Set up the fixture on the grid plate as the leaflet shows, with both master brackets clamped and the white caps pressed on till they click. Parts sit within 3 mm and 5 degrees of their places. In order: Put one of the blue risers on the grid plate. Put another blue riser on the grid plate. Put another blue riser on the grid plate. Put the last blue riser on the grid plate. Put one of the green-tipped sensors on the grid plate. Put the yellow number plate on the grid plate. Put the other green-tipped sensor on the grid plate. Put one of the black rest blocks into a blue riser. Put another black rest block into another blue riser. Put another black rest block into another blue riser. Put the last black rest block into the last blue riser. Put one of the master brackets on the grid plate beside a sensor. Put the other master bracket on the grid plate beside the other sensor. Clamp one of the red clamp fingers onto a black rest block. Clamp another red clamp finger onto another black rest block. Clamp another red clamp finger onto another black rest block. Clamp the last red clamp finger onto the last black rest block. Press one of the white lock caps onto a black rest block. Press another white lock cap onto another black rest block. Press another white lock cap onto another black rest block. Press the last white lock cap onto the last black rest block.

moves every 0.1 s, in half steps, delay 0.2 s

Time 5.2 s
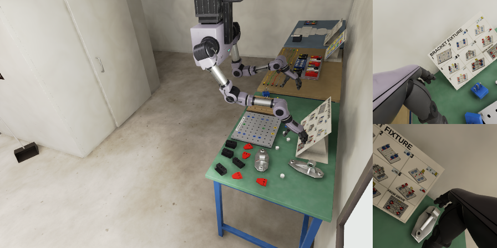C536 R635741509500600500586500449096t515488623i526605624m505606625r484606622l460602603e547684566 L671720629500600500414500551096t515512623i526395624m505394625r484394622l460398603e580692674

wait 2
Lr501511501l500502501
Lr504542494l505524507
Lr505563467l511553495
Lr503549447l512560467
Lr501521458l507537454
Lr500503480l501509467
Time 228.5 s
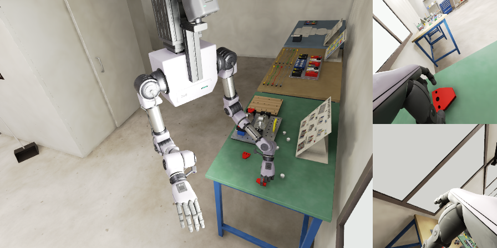C536 R476686357508584446536447423096t515488623i526605624m505606625r484606622l460602603e439694469 L579788468500600500532500595039t515490616i524417617m505456574r489460566l473462560e544693539

L500518500
L497514503
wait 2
Lt499496495i500504495
Lt499493493i499507493
Lt499490494i499511494
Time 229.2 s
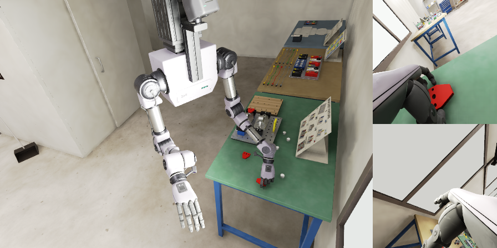C536 R477686357509584446536447423096t515488623i526605624m505606625r484606622l460602603e439694469 L579791467500600500532500595038t516490615i524417616m505456574r489460566l473462560e545693535

Lt500498499i500501500
Lt501493500i499507499m500500499r500500499l500500499
Lt502485498i499516496m500500497r500500497l500500497
Lt502477495i498522492
Lm500500497r500500497l500500498
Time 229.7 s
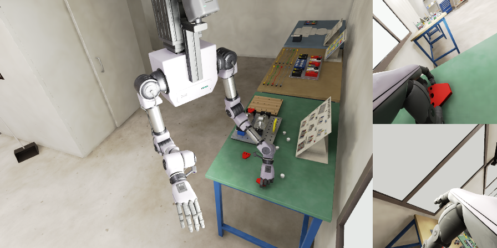C536 R476686357508584446536447423096t515488623i526605624m505606625r484606622l460602603e439694469 L578793468500600500532500595030t515484610i524423611m505456573r489460565l473462559e546693534

Lt503478494i498521491m500500497r500500497l500500498
Lm500500497l500500498
Lm500500497r500500497l500500498
hold
Lm500500497r500499497l500499498
L500490500500504500500
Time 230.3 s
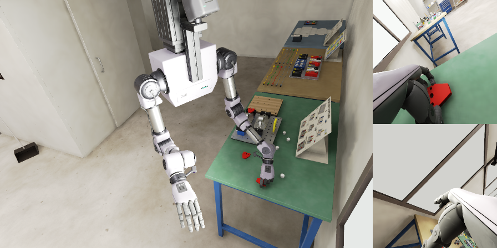C536 R476686357508584446536447423096t515488623i526605624m505606625r484606622l460602603e439694469 L578793468500600500532500595028t513483609i524423610m505456568r489460560l473462555e546693534

L500470500500508500500m500500497r500499498l500499498
L501448504500514500500
L502434507500520500500
L504426516500526500500t505478494m500499499r500498499l500499499
L506416526500532502500
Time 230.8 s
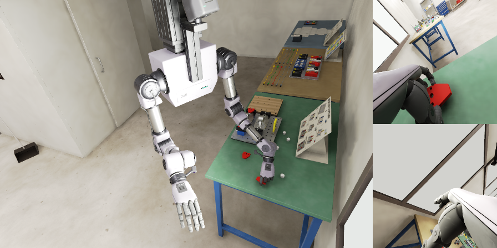C536 R476686357508584446536447423096t515488623i526605624m505606625r484606622l460602603e439694469 L578787468500600500538500593028t513483609i524423610m505456564r488459557l473461552e545693538

L508414543501536502500
L511420556502536500500
L512432569500538502500
L513444580500538502500
L517452589501538502500
